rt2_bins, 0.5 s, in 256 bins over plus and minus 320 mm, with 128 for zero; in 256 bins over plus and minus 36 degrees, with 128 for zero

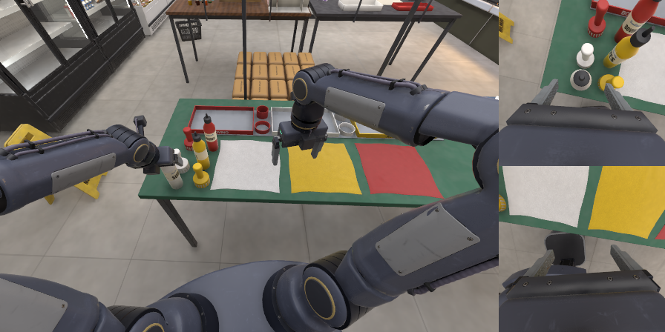R 383 -228 210, 0 0 -100, 0 -100 0, 110. L 493 160 149, 47 -5 -88, -12 -99 0, 90. Base. Head -13 52. Camera 45 -17 650, 60 -14 -79, -22 -98 0

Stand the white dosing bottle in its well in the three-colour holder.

0 128 128 128 128 128 128 0 136 127 115 128 128 128 48 128 128 128 128 128
